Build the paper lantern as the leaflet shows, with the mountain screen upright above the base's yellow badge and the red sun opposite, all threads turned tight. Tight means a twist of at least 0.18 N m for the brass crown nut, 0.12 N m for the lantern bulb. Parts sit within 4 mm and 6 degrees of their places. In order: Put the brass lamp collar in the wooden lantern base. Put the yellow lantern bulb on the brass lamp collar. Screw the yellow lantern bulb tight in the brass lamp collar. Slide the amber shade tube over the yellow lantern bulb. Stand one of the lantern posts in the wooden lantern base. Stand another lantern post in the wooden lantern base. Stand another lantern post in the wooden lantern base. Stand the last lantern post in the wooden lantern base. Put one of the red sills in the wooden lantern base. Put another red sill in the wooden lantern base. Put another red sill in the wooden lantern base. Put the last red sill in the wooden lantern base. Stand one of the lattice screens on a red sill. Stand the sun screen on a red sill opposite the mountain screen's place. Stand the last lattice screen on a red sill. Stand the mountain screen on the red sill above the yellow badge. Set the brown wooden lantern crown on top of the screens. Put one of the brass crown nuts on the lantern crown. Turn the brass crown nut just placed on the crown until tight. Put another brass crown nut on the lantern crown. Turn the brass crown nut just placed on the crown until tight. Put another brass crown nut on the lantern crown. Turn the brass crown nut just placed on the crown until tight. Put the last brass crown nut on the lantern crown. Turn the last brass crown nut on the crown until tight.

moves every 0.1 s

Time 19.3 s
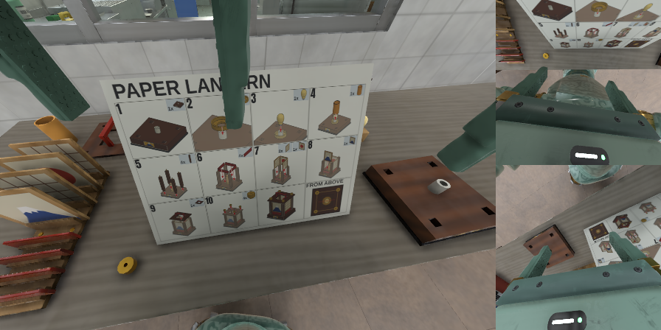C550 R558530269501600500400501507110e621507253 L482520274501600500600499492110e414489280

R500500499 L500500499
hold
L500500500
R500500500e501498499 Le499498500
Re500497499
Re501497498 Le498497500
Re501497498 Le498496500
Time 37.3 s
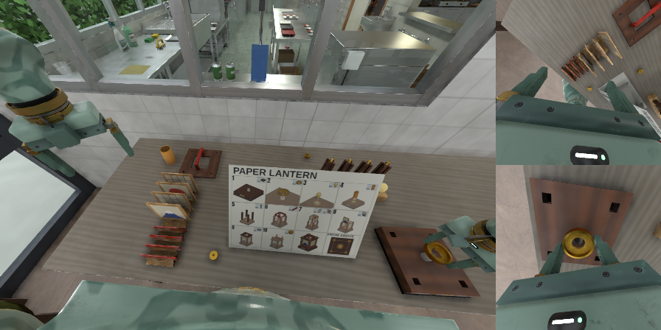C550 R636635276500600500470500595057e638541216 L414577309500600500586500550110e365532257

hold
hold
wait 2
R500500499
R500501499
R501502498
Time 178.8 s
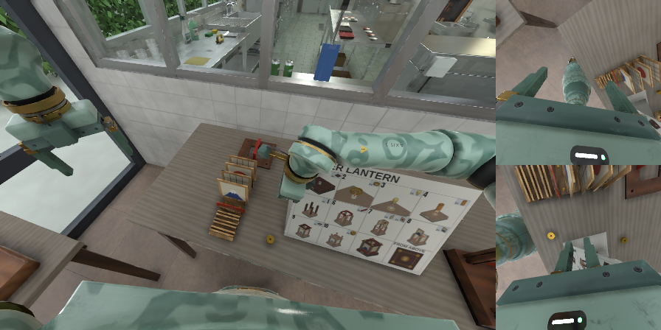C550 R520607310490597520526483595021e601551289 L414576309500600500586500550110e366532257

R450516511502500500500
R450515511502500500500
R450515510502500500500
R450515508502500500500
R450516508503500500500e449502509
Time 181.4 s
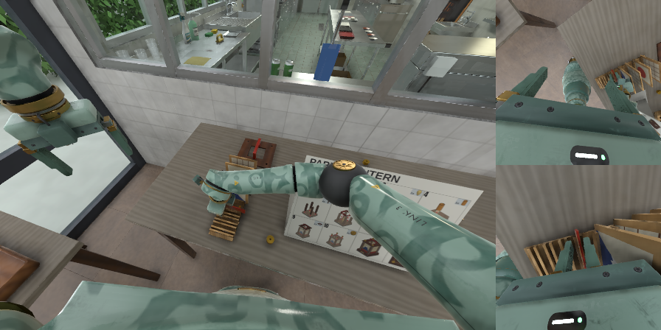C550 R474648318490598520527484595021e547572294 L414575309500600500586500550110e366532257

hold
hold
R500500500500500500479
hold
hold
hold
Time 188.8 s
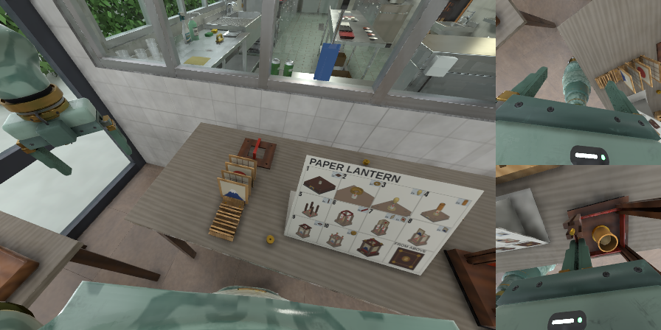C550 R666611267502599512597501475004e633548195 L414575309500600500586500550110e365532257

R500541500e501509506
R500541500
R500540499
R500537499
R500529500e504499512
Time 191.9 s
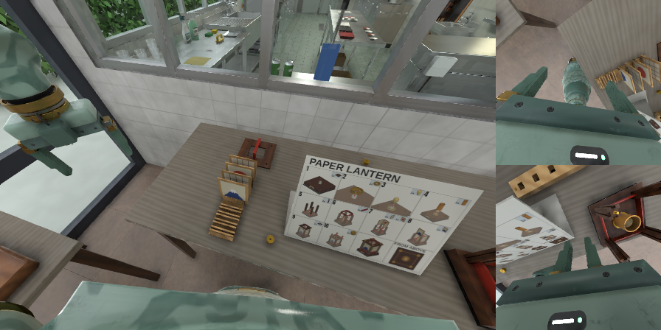C550 R646595274504599510591501458024e634542198 L414575309500600500586500550110e365532257

R450493521499513501500e508501524
R449493521499513501500
R449494520499513502500
R450494521500513502500
R450493521500513502500
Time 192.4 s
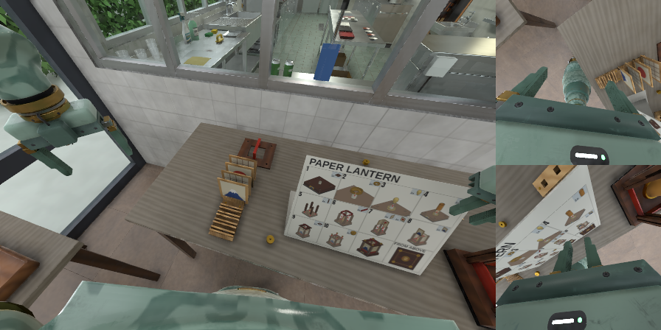C550 R616591286506600507576500435024e638541215 L414575309500600500586500550110e365532257

R449493520499513502500
R449493520499513501500
R449493520500513501500
R450494520500513502500
R450494520500513502500e485493555
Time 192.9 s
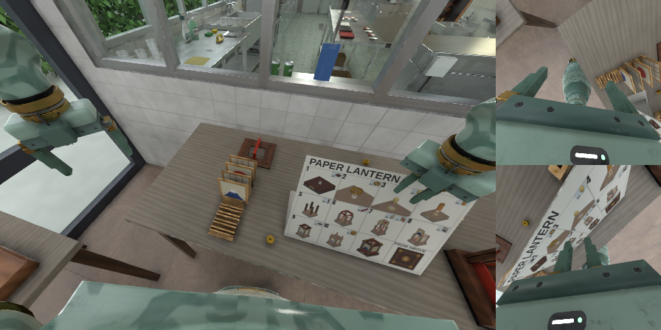C550 R588588297506600505558500419024e636538243 L414575309500600500586500550110e365532257

R450493520499513502500e480492555
R450493520499513502500e476495553
R450494520500513502500
R450494520500513502500
R450494520500513502500e464496544
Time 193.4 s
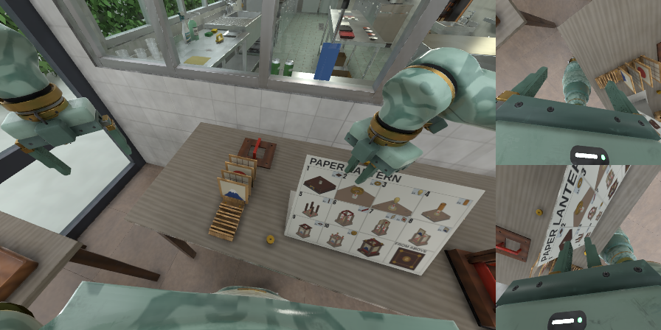C550 R561584307505600502536500407024e621535272 L414574309500600500586500550110e365532257

R449496520500513501500e463496540
R449498520500513501500
R450501520500513502500
R452508520501513502500
R453516520501512502500
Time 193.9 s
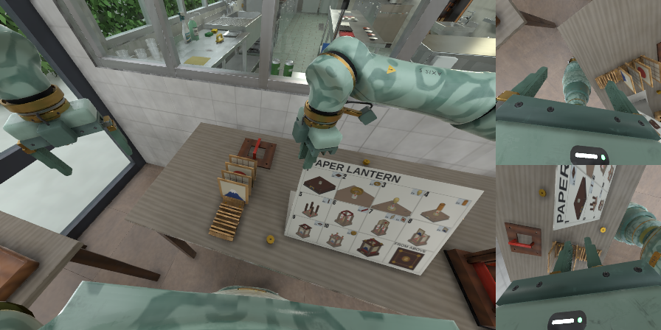C550 R533585318504600500512500401024e598536291 L414575309500600500586500550110e366532257

R454520519501512502500
R455522519500512501500
R455523519500512501500
R455523519501512502500
R456523519502512502500
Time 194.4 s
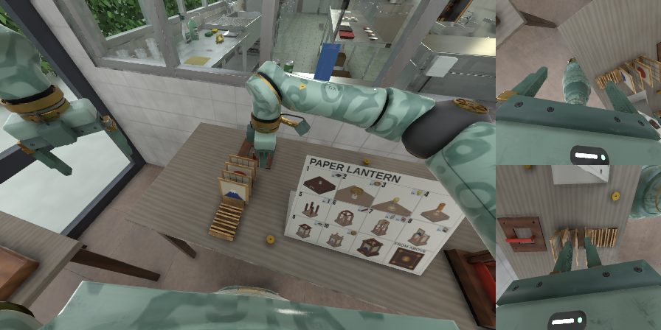C550 R510595327502600499492499400024e573545300 L414575309500600500586500550110e366532257

R457523519501512501500
R462524517501510501500
R468526514501508501500
R481526510501505501500
R494523505
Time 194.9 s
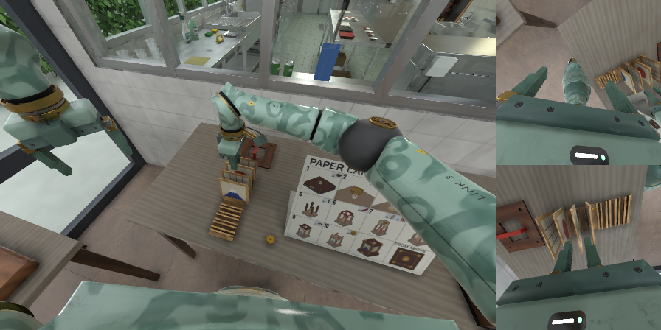C550 R488609335500600499473499404024e551553300 L414575309500600500586500550110e366532257

R500517503501501500500
R501511502
R501505501
R501503500
hold
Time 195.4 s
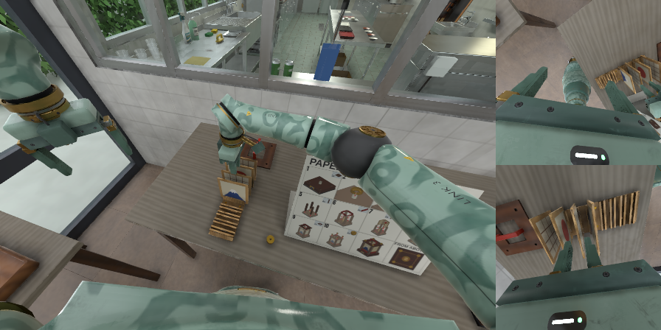C550 R488615336500600500472500404024e550556299 L414575309500600500586500550110e366532257

hold
hold
R500493500
R500489499
R500491499
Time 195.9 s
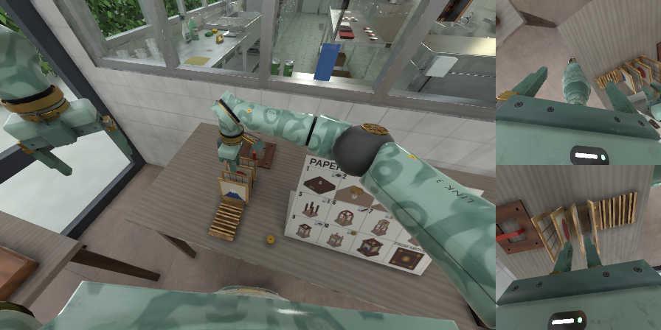C550 R488613336500600500472500404024e550555300 L414575309500600500586500550110e366532257

hold
hold
hold
B501504500
B503514499
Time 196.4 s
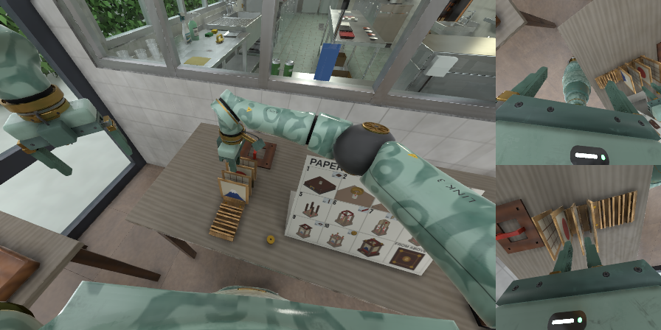C550 R487612336500600500472500404024e550554300 L414575309500600500586500550110e365532257

R499500500 B506526499
R497501501500500500500 B508536499
B508539498
B507534498
B505524499
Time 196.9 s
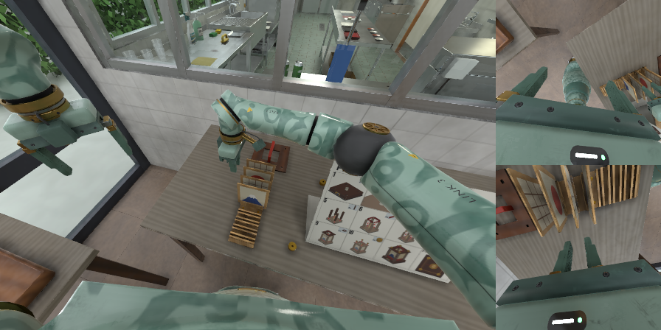C550 R488612336500600500472500404024e551555299 L414575309500600500586500550110e367532257

B502511500
hold
hold
R501499499
hold
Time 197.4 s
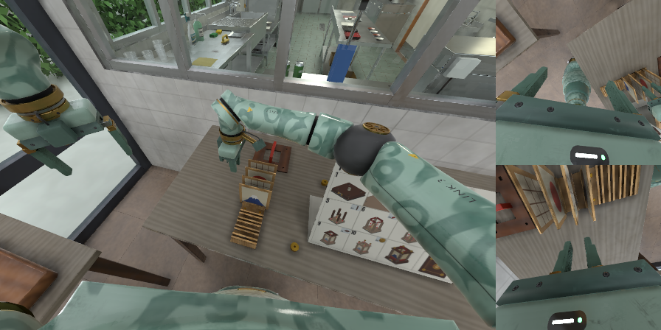C550 R488612336500600500472500404024e550555300 L414575309500600500586500550110e365532257

hold
hold
hold
R510495495
R519491491
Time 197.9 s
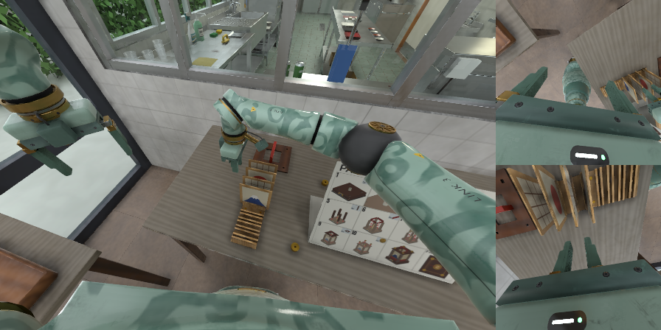C550 R491611335500600500472500404024e553554300 L414575309500600500586500550110e366532257

R522493490500499500500
R520499490
R513508493
R506514497
R502512499
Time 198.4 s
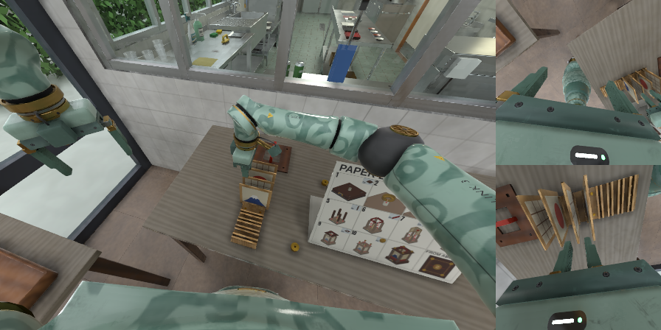C550 R498614332500600500473500404024e563556300 L414575309500600500586500550110e366532257

R501508499
R501504499
R500502500
hold
hold
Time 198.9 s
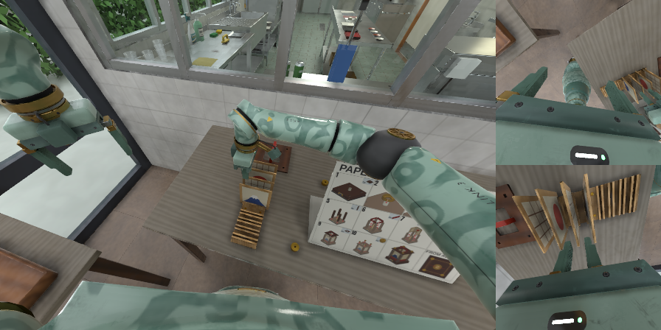C550 R498616332500600500473500404024e563557300 L414575309500600500586500550110e366532257

hold
R500492499
R500485499
R500488500
hold
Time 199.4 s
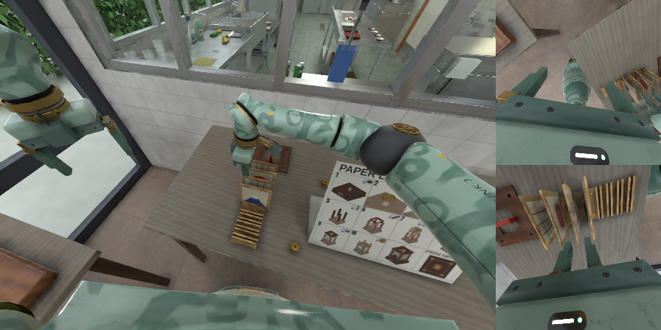C550 R498612332500600500473500404024e563555300 L414575309500600500586500550110e366532257

hold
hold
B498498504
B491493515
R501499498 B482485531
B474477546
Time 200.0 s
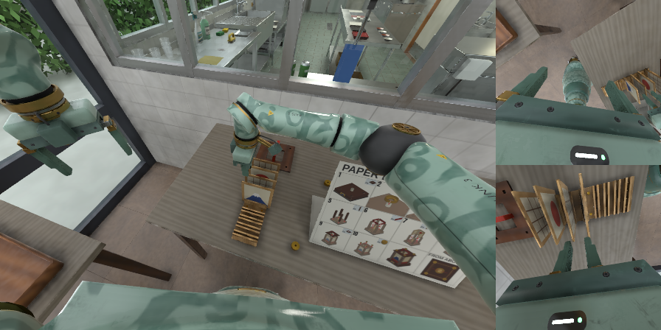C551 R498612331500600499473499404024e563555299 L414575309500600500586500550110e366532256

B468471558
B465467565
B464465568
B464467566
B467471559
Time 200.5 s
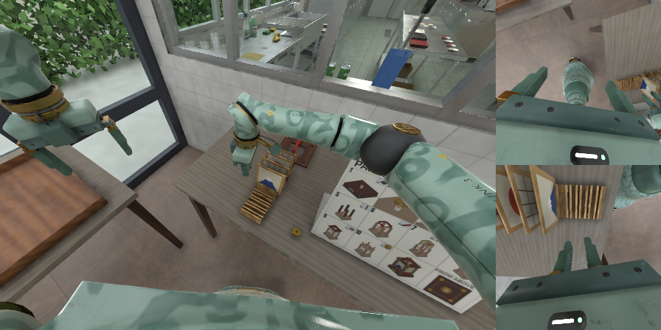C550 R498612332500600500473500404024e563555300 L414575309500600500586500550110e365532257

B473476549
B481483535
B489491519
hold
hold
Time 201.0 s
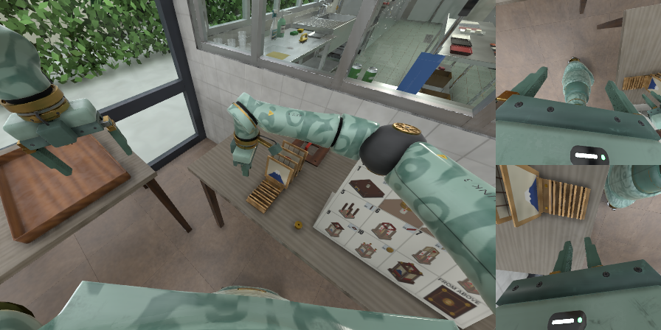C550 R498612332500600500473500404024e563555301 L414575309500600500586500550110e365532257

hold
hold
hold
R510498505500503500500
R521497512500506500500
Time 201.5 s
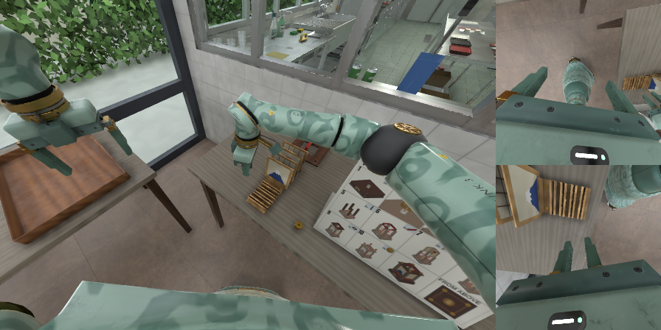C550 R500611333500600500471500404024e564555300 L414575309500600500586500550110e366532257

R531495518500509500500
R537494522500511500500
R541494525500512500500
R542494527500513500500
R543494528500514500500
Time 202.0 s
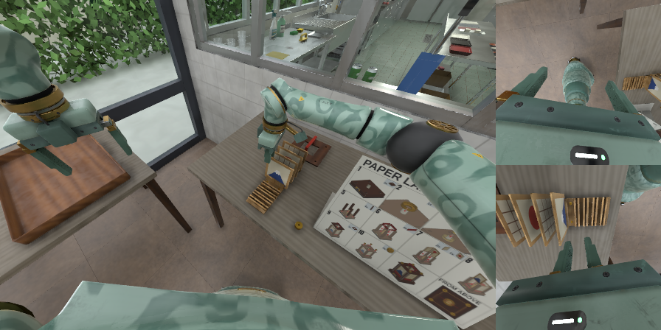C550 R519608345500600500452499412024e575552299 L414575309500600500586500550110e365532257

R542495527500513499500
R534500521501510499500
R523507514501507500500
R513514508500504500500
R506516503
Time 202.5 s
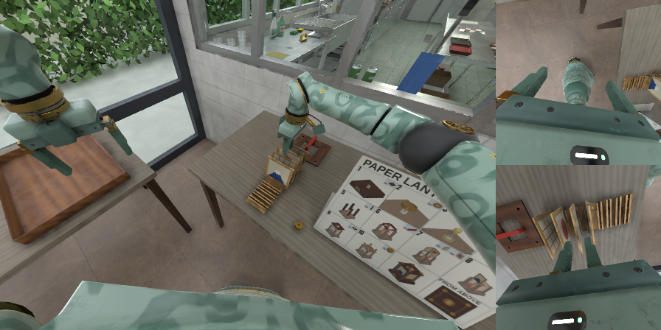C550 R534610355499600500438499421024e579553298 L414575309500600500586500550110e365532257

R501513500
R500508499
R500504500
hold
hold
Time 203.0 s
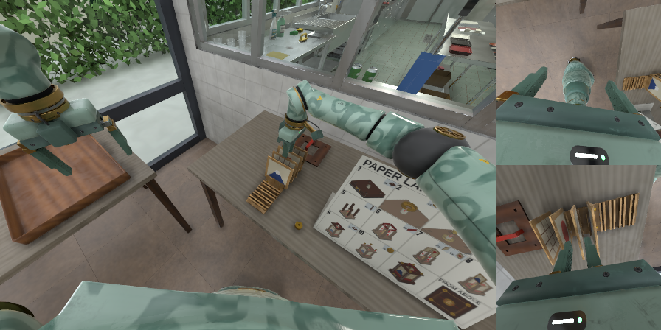C550 R535615356500600500438500422024e578555298 L414575309500600500586500550110e365532257

R500500499
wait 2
R499509500
R498519500
R499520500
R500515500
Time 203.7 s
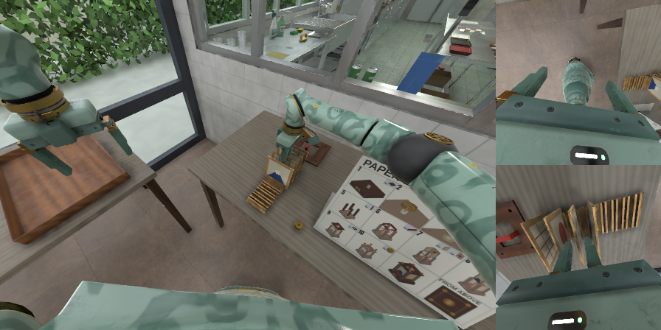C550 R535621356500600500438500421024e577559298 L414575309500600500586500550110e366532257

R500511499
R500507499
R500503500
R500501500
hold
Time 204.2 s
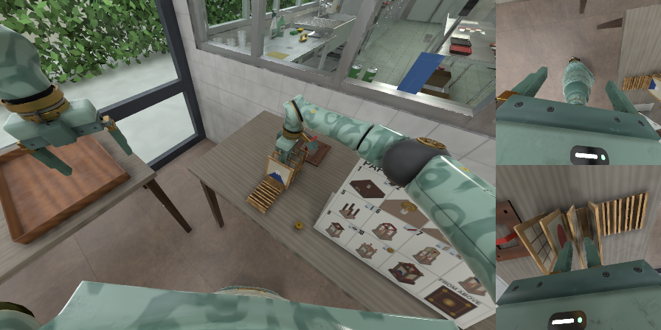C550 R535625356500600500438500421024e576561297 L414575309500600500586500550110e366532257

R500500499
hold
hold
R500500500500500500476
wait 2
R500499499
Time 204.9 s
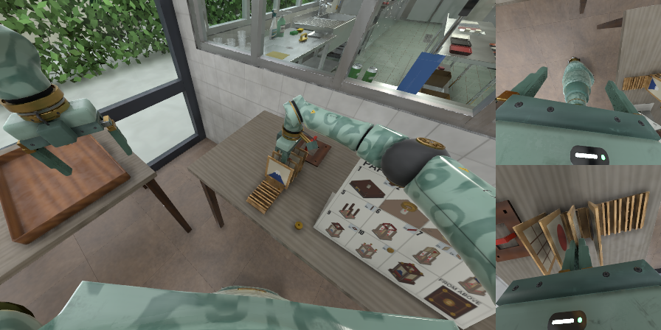C550 R535625356500600500438500422004e576561297 L414575309500600500586500550110e365532257

R500497499
R500487499
R500475499
R500462499
R501452498
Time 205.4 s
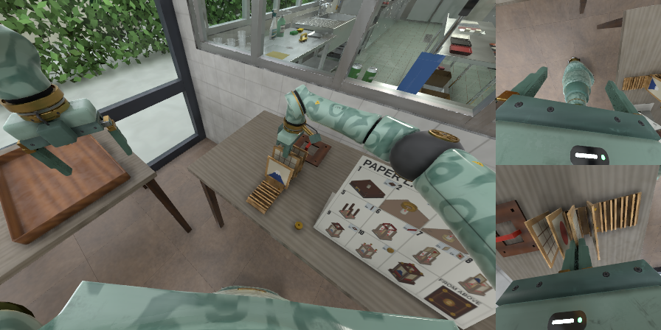C550 R535615356500600500438500421004e578555298 L414575309500600500586500550110e365532257

R503447496
R505448493500498500500
R508454486500496500500
R513460478500495500500
R518466469499493500500
